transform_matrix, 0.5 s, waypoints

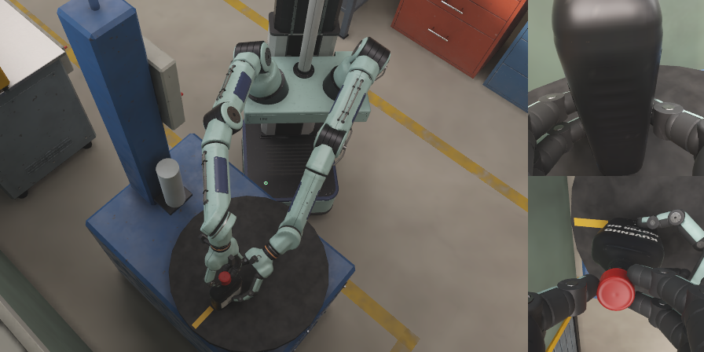R 850 -347 253, 24 3 -97, -69 71 -15, 27, tips 0 -27 176, 15 20 177, -15 24 177. L 839 -325 62, 53 -74 -41, -81 -58 0, 50, tips 0 36 176, 15 -37 178, -15 -36 178. Camera 1280 -322 1726, -47 7 -88, 6 100 5
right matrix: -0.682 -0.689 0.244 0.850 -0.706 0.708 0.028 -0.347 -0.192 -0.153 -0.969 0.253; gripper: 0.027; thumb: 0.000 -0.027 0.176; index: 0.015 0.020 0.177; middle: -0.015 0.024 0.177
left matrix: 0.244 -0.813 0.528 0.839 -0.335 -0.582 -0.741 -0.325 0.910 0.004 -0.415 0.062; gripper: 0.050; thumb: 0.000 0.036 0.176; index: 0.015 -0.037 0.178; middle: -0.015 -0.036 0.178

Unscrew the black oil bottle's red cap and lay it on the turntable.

right matrix: -0.752 -0.629 0.196 0.790 -0.638 0.770 0.019 -0.334 -0.163 -0.111 -0.980 0.264; gripper: 0.012; thumb: 0.000 -0.009 0.169; index: 0.015 0.007 0.172; middle: -0.015 0.007 0.171
left matrix: 0.241 -0.813 0.530 0.840 -0.335 -0.582 -0.741 -0.325 0.911 0.002 -0.412 0.064; gripper: 0.034; thumb: 0.000 0.005 0.166; index: 0.015 -0.011 0.171; middle: -0.015 -0.011 0.171
